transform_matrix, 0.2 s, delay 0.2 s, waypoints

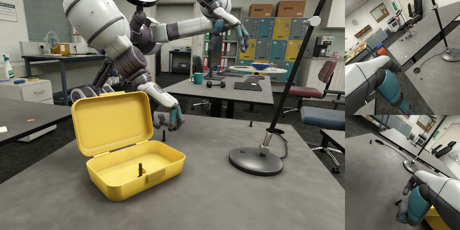R 580 -485 42, 0 0 -100, 100 1 0, 15, tips 24 34 133, 26 83 135, 9 55 92. L 687 -102 320, 0 0 -100, -100 0 0, 119, tips 22 14 152, 30 -130 154, 6 -130 154. Camera 903 -1134 321, -39 87 -29, 91 42 3
right matrix: -0.008 1.000 -0.002 0.580 1.000 0.008 -0.005 -0.485 -0.005 -0.002 -1.000 0.042; gripper: 0.015; thumb: 0.024 0.034 0.133; index: 0.026 0.083 0.135; middle: 0.009 0.055 0.092
left matrix: 0.000 -1.000 -0.001 0.687 -1.000 0.000 0.000 -0.102 0.000 0.001 -1.000 0.320; gripper: 0.119; thumb: 0.022 0.014 0.152; index: 0.030 -0.130 0.154; middle: 0.006 -0.130 0.154

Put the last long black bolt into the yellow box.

right matrix: -0.008 1.000 -0.001 0.581 1.000 0.008 -0.004 -0.483 -0.004 -0.001 -1.000 0.006; gripper: 0.012; thumb: 0.024 0.034 0.134; index: 0.026 0.080 0.135; middle: 0.009 0.055 0.094
